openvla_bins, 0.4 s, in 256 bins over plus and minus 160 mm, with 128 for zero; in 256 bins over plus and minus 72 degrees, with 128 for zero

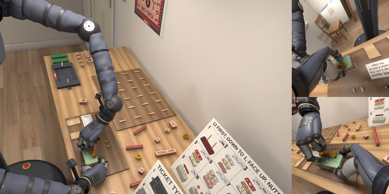R -224 277 961, -40 -6 91, 90 -20 38, 45, tips 16 15 124, 24 76 125, 6 75 125, -10 43 56, -22 42 51. L -240 201 995, -10 77 63, 80 -31 51, 37, tips 14 -21 124, 24 -73 126, 6 -74 125, -10 -41 60, -22 -40 54. Base. Camera 882, 10 -77 -64

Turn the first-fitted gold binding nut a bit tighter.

128 128 128 128 128 128 81 127 128 128 128 128 128 128 128 128 128 128 128 128 128 128 128 128 128 128 128 128 95 128 127 129 128 129 127 128 131 129 128 128 131 128 128 130 128 128 128
